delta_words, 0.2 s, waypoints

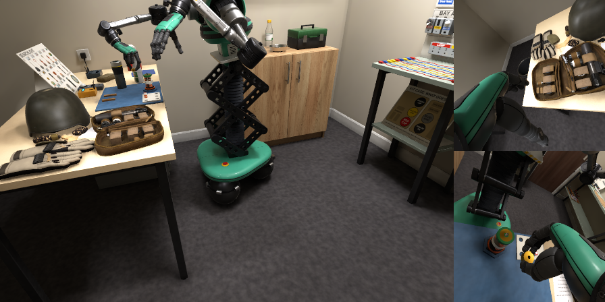R -513 306 1437, 0 100 0, 98 0 -20, 17, tips 15 32 124, 24 62 125, 6 66 125, -10 43 56, -22 42 51. L -229 176 1038, 0 100 -1, 69 1 73, 96, tips 15 12 123, 21 -106 124, 4 -106 125, -12 -107 122, -28 -104 102. Base. Camera 1207, -3 51 86, 100 5 0

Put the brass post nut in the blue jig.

R left 27 down 10 near 25 cw 27 close 15t499512496i499495498m501493498r500500500l500500500 L up 1 B500500500
